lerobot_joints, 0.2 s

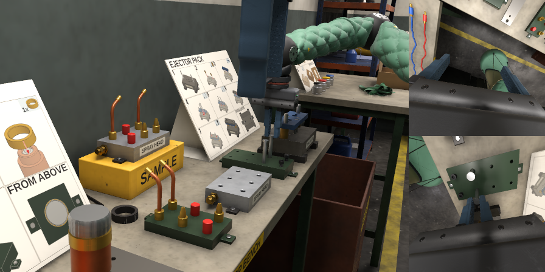R joints 131 60 -119 129 -71 83 -17, 572 -263 98, 0 0 -100, 98 -17 0, 14. L joints 148 73 -109 115 -58 116 -133, 515 453 351, 0 0 -100, 0 -100 0, 110. Torso joints 505. Camera 465 835 403, 25 -93 -28, -96 -27 4
{"right_j1.pos": 130.5, "right_j2.pos": 59.6, "right_j3.pos": -119.3, "right_j4.pos": 129.3, "right_j5.pos": -70.8, "right_j6.pos": 83.2, "right_j7.pos": -16.6, "right_grip.pos": 12, "left_j1.pos": 147.9, "left_j2.pos": 73.3, "left_j3.pos": -108.8, "left_j4.pos": 115.3, "left_j5.pos": -58.4, "left_j6.pos": 115.7, "left_j7.pos": -133.4, "left_grip.pos": 100, "t1.pos": 504.7}

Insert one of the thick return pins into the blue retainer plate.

{"right_j1.pos": 132.1, "right_j2.pos": 59.6, "right_j3.pos": -118.1, "right_j4.pos": 128.5, "right_j5.pos": -68.7, "right_j6.pos": 85.0, "right_j7.pos": -17.1, "right_grip.pos": 0, "left_j1.pos": 147.9, "left_j2.pos": 73.4, "left_j3.pos": -108.8, "left_j4.pos": 115.3, "left_j5.pos": -58.5, "left_j6.pos": 115.7, "left_j7.pos": -133.4, "left_grip.pos": 100, "t1.pos": 505.0}
